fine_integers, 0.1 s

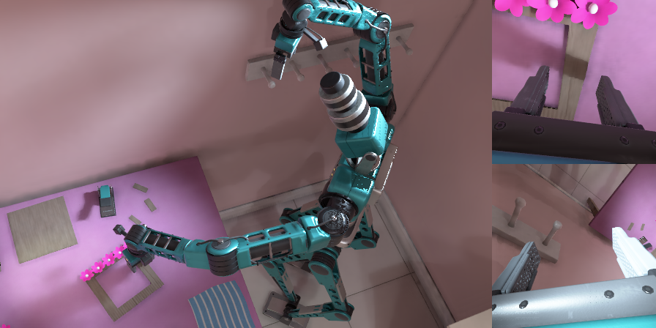R 350 -76 604, 0 0 -100, 0 100 0, 94. L 541 439 36, 0 0 -100, -42 -91 0, 62. Camera 143 920 1747, 12 -49 -86, -91 -41 10
34983,-7647,60436,13,-31413,-11,9400,54076,43943,3609,30631,-6831,30,6200

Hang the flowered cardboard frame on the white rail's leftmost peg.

35000,-7650,60467,-2,-31416,-5,9400,54023,43960,3282,30642,-6845,53,6200
